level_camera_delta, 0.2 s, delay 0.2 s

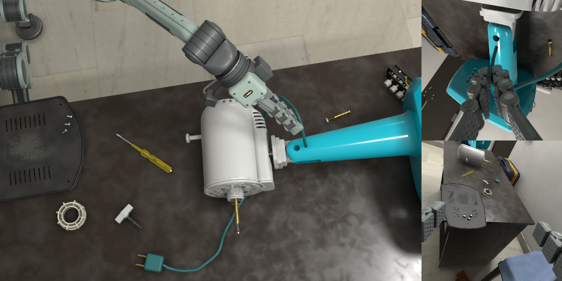R -849 1013 459, 91 31 -26, -20 -21 -96, 116. L 110 1152 424, 65 67 -36, -9 54 84, 5. Camera 1976, -4 95 32, 100 4 0

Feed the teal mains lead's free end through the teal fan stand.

R500500500 L501503498502502501495
